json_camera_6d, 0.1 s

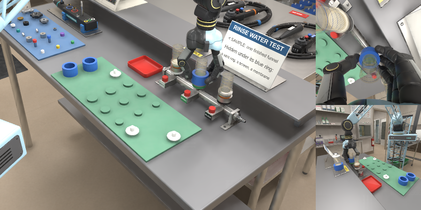R 141 -105 1249, -4 79 61, 100 2 4, 50, tips 0 -35 175, 30 26 177, 0 39 178, -30 24 176. Camera 1626, 4 -80 -60
{"arm": {"position": [0.141, -0.105, 1.249], "rotation": [-0.018, -0.607, 0.794, 0.999, 0.022, 0.039], "gripper": 0.050, "thumb": [0.000, -0.035, 0.175], "index": [0.030, 0.026, 0.177], "middle": [0.000, 0.039, 0.178], "ring": [-0.030, 0.024, 0.176]}}

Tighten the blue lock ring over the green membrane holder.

{"arm": {"position": [0.141, -0.106, 1.251], "rotation": [0.413, -0.537, 0.736, 0.910, 0.281, -0.305], "gripper": 0.036, "thumb": [0.000, -0.020, 0.171], "index": [0.030, 0.023, 0.176], "middle": [0.000, 0.028, 0.176], "ring": [-0.030, 0.021, 0.176]}}
